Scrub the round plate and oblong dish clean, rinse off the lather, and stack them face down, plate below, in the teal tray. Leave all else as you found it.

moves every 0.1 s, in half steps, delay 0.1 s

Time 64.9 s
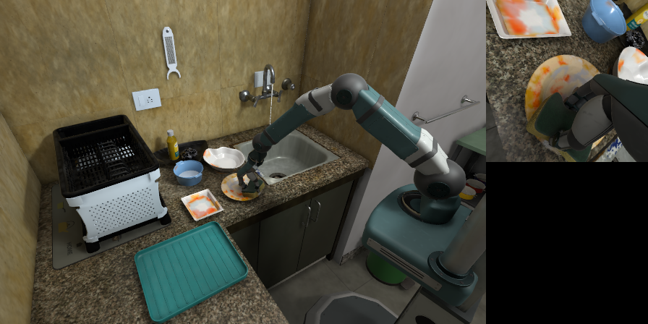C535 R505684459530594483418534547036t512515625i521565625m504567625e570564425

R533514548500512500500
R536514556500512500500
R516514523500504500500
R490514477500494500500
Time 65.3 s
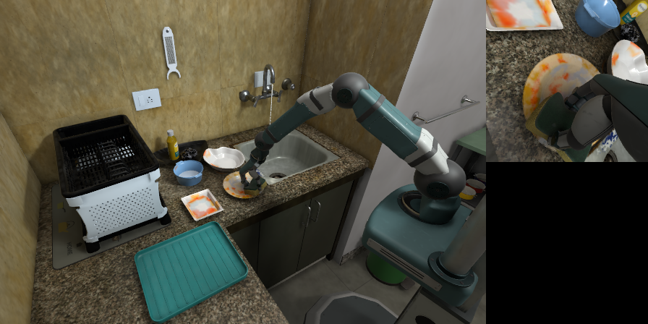C535 R509684466529594482421534551036t515515625i522565625m504567625e572564428

R473514450500488500500
R470514442500488500500
R489514476500496500500
R515514519500506500500
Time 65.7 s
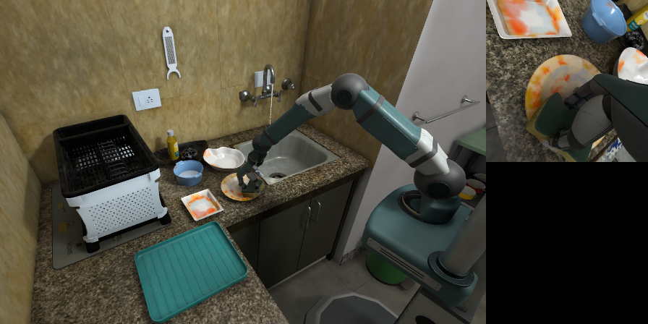C535 R505684459530594484418534547036t512515625i521565625m504567625e570564425

R531514549500512500500
R536514556500512500500
R517514522499504498500
R490514477499494498500
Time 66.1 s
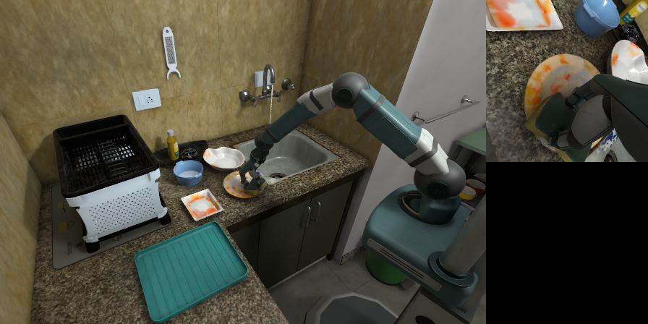C535 R509684466529594482421534551036t515515625i522565625m504567625e572564428

R473514450500488500500
R470514442500488500500
R489514476500496500500
R513514520500506500500
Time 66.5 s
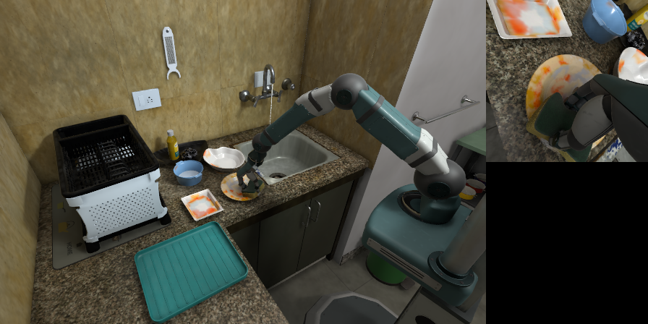C535 R505684459530594483418534547036t512515625i521565625m504567625e570564425

R531514549500512500500
R536514556500512500500
R517514522500504500500
R490514477500494500500
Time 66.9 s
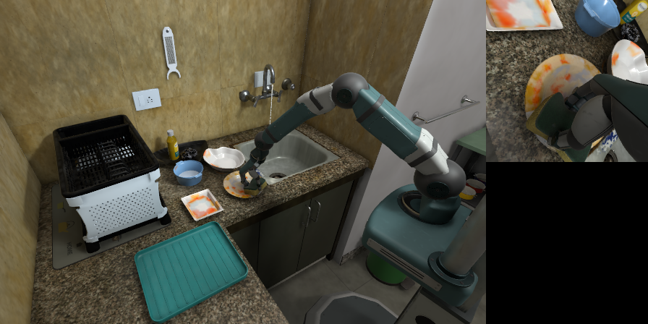C535 R509684466529594482421534551036t515515625i522565625m504567625e572564428

R473514450500488500500
R470514442500488500500
R489514476500496500500
R515512519500504500500
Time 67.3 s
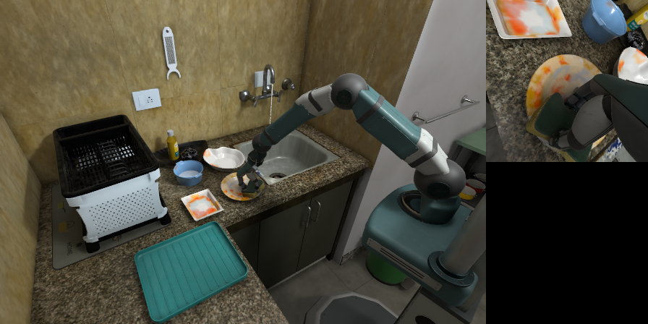C535 R505684459530594483418534547036t512515625i521565625m504567625e570564425

R521478529500506500500
R512436516500504500500
R502436503
R502468499
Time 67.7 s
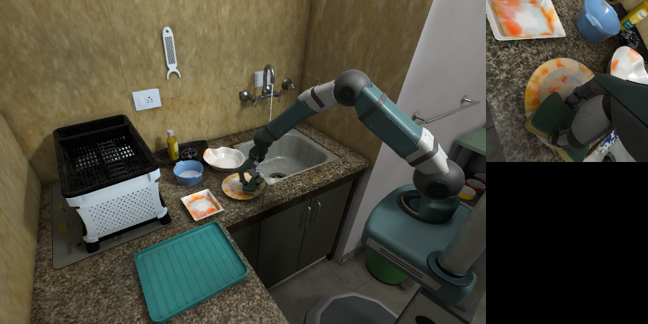C535 R507678462529594483420534549037t514517625i522569626m504569626e573561425

R500494503
hold
hold
R502500499
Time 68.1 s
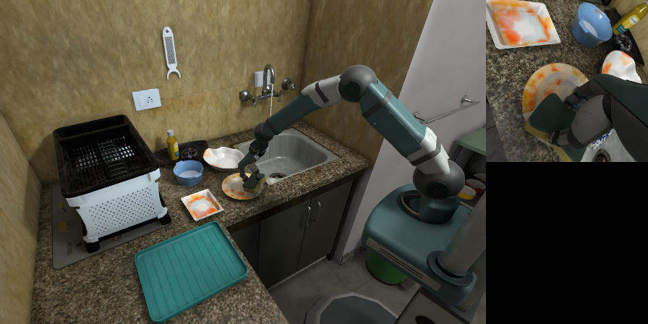C535 R507674462529594483420534549036t514518625i522569626m504569626e575558424

hold
hold
R468498518512500521500
R438496534525502541500
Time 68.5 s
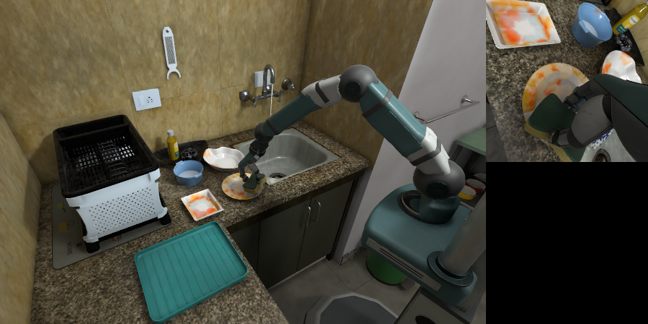C535 R508674462529594483420534549036t514518625i522569626m504569626e575558424

R425496541531502552500
R427498540531502552500
R434510536527500547500
R448528528523500538500
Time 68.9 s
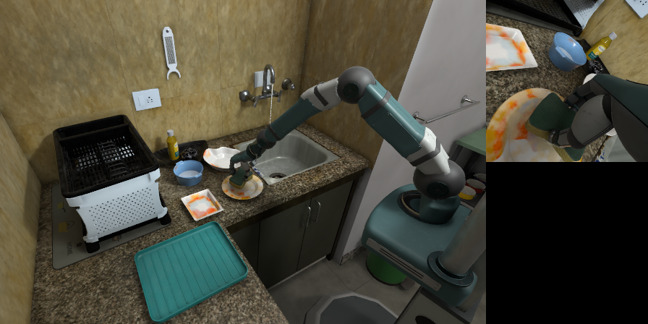C535 R492673471497600502415497553036t514518625i522569626m504569626e574560425

R470544516513500523500
R487550503
R487534480502496503500
R482516468501494502500
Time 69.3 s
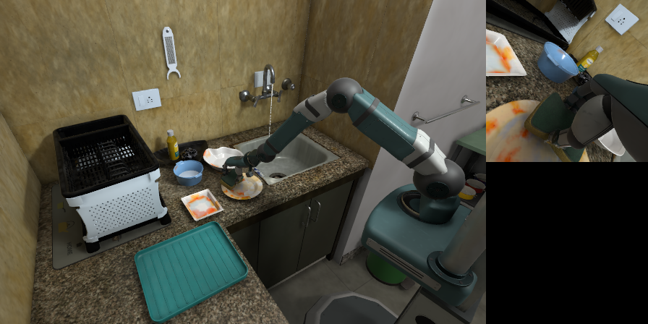C535 R484681475480597512418477552036t514518625i522569626m504569626e569569427

R495508491500498500500
R514508524499504498500
R527506545499508498500
R529506543500508500500
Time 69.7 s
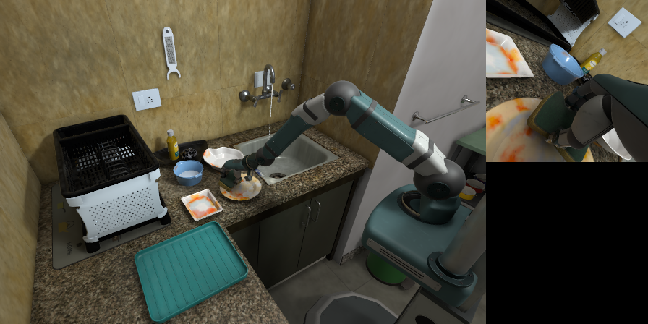C535 R483682474479597512417476551036t515518625i522570626m504569626e568570427

R509506511500502500500
R486506476499496498500
R474506454499492498500
R475506456500492500500
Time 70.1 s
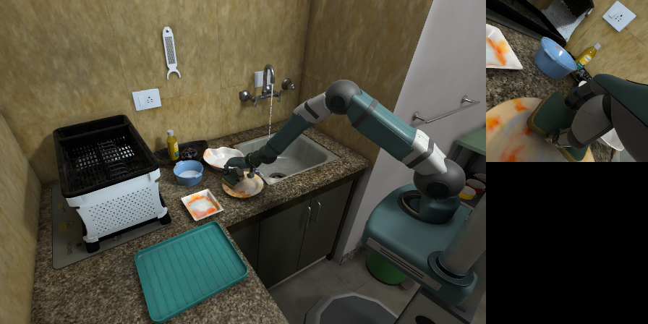C535 R485682477479597512418476552036t514518625i522570626m504569626e568570428

R496506488500498500500
R517506525499504498500
R527506545499508498500
R526506543499508498500
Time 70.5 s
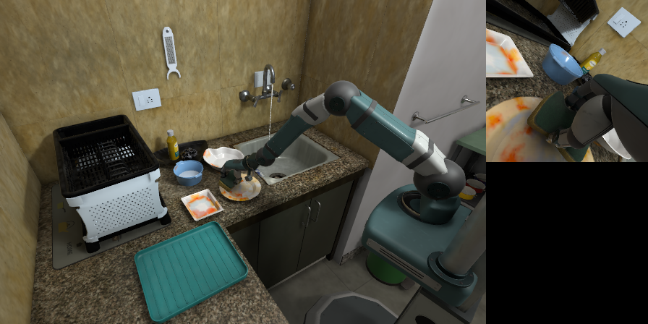C535 R483682474479597512418475551036t515518625i522570626m504569626e568570427

R509506511500502500500
R487506474500494500500
R474506454500490497500
R475504456499492498500
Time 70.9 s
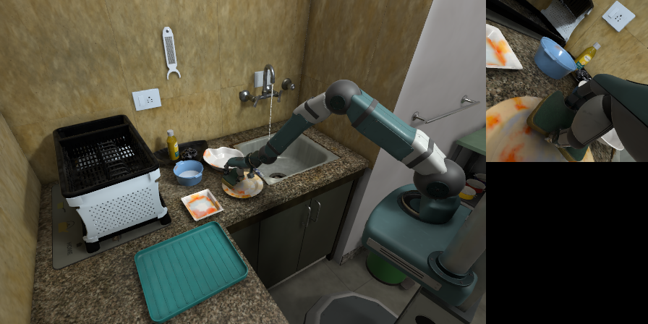C535 R485682476478597513419475552036t514519625i522570626m504569626e568570428

R494506489499498498500
R517506525500504500500
R527506545500508500500
R526506543499508498500
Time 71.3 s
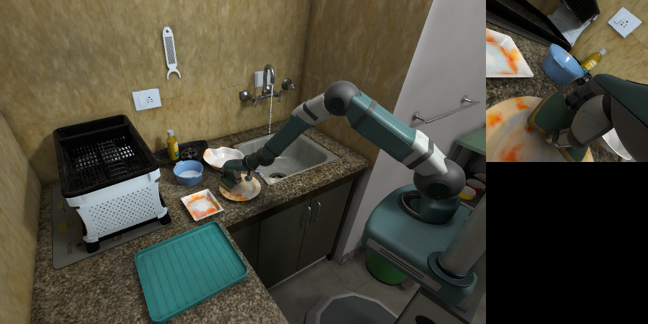C535 R483682474479597512417475551036t515518625i522570626m504569626e568570427

R509504511499502498500
R487504474499496498500
R474506454500490500500
R473506453500490500500
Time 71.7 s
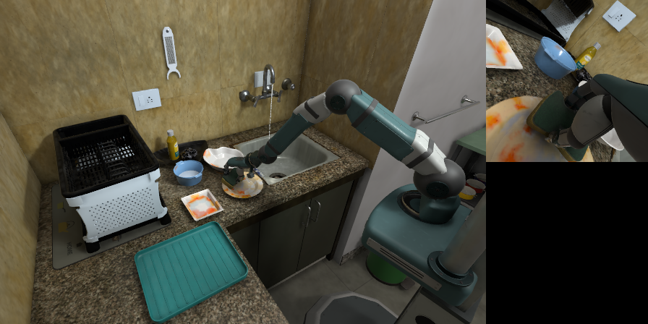C535 R485682476479597512418476552036t514519625i522570626m504569626e568570428

R484506470
R494506487499498498500
R499506496
hold
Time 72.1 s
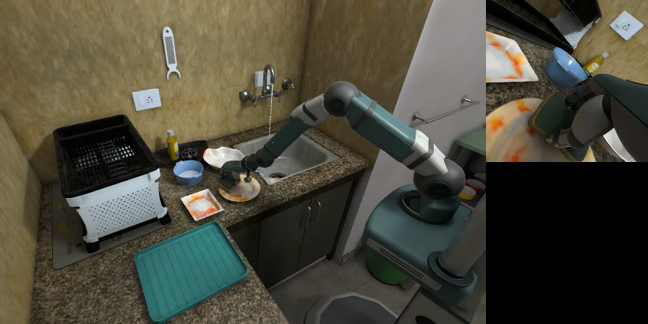C535 R481682470478597512416475549036t514519625i522570626m504569626e567570426

R503506500
R512506519499504498500
R524504537499508498500
R530504548500508500500
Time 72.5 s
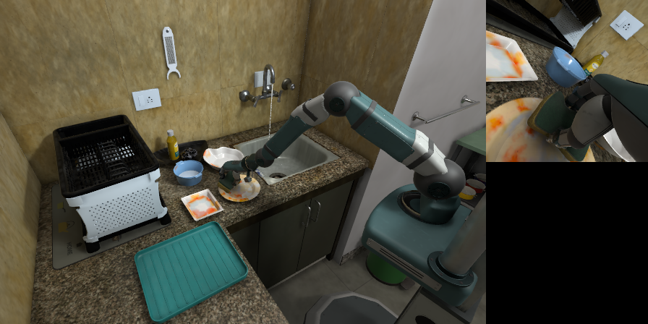C535 R482682471479597512417476550036t514519625i522570626m504569626e567570426

R530506548500508500500
R520506532
R508506514499502498500
hold
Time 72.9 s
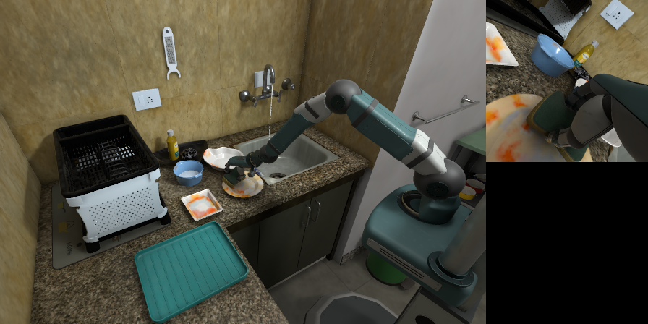C535 R487682480479597513420475554036t515518625i522570626m504569626e569570430

hold
R491504482500496500500
R480504462500492500500
R473506450499490498500
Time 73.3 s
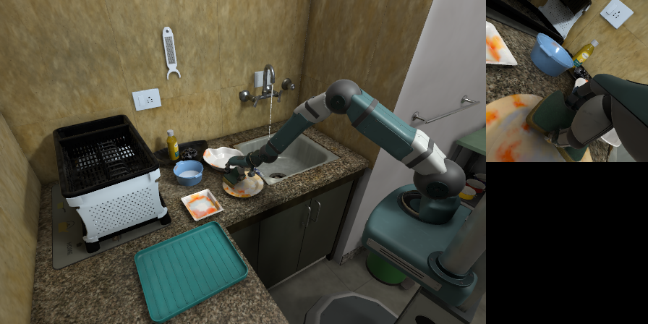C535 R486682479479597513419475554036t515518625i522570626m504569626e569570429

R475506456499492498500
R493506488499498498500
R514504524499504498500
R528504545500508500500
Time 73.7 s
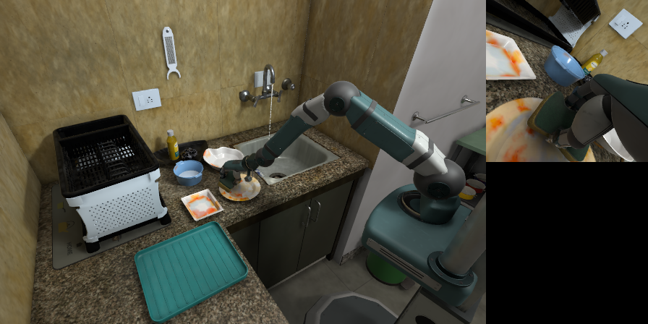C535 R482682472479597512417476550036t514519625i522570626m504569626e567570426

R526506543500508500500
R509506511499502498500
R487506474499494498500
R474504454500490500500
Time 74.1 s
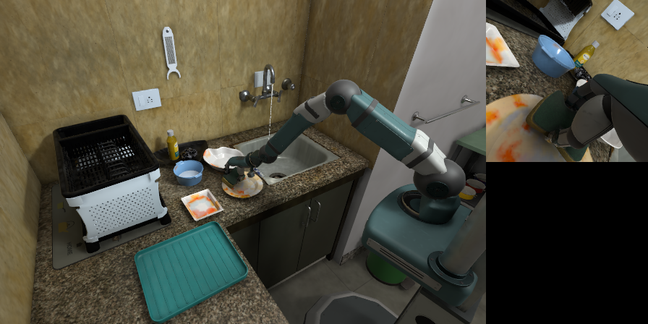C535 R486682478479597513419475554036t515518625i522570626m504569626e569570429

R475506456500492500500
R496506488499498498500
R517506525499504498500
R529504546499508498500
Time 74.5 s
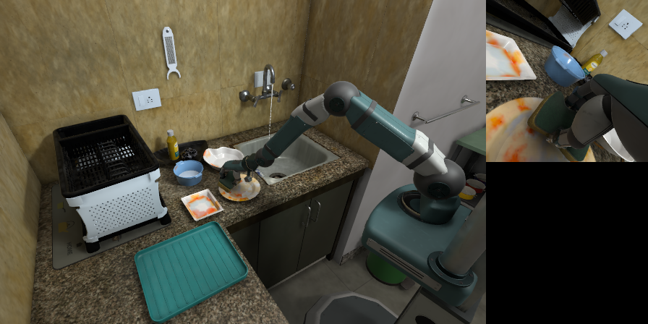C535 R482682472478597512417475550036t514519625i522570626m504569626e567570426

R526504543499508498500
R506504511500502500500
R486506476500494500500
R474506454500490500500
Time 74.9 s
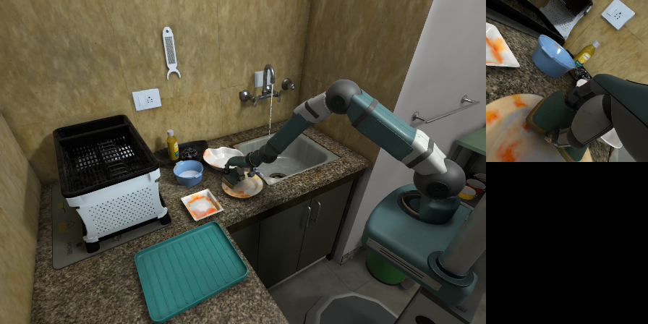C535 R486682478479597513419475554036t515518625i522570626m504569626e569570429

R478506456499492498500
R496506488499498498500
R517504525499504498500
R527504545499508498500
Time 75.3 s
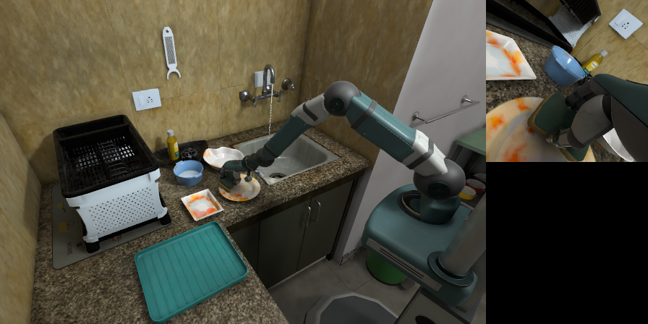C535 R482682472479597512417475550036t514519625i522570626m504569626e567570426

R526506543500508500500
R507506512500502500500
R487506474499494498500
R474504454499490498500
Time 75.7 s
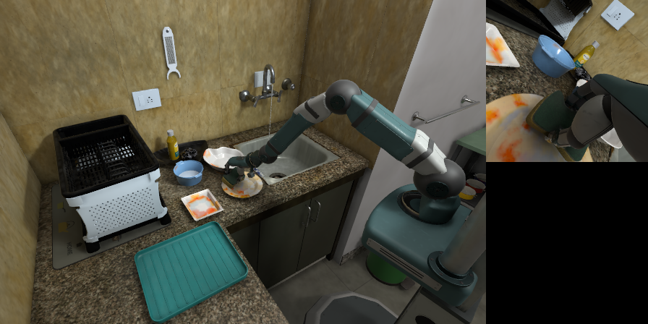C535 R486682478479597513419475553036t515519625i522570626m504569626e569570429

R475504456500492500500
R496506488500498500500
R517506525499504498500
R529504546499508498500
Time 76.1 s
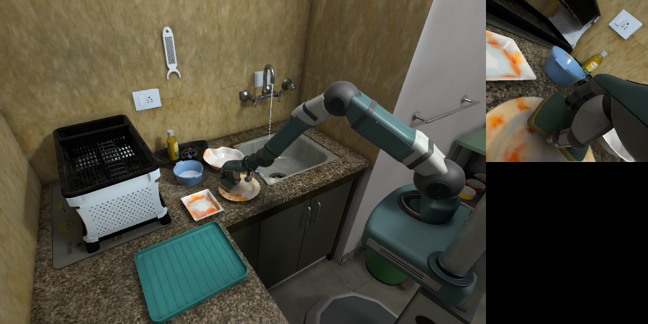C535 R482682472478597512417475550036t514519625i522570626m504569626e567570426

R526504543499508498500
R509506511500502500500
R488500479500496500500
R486468476
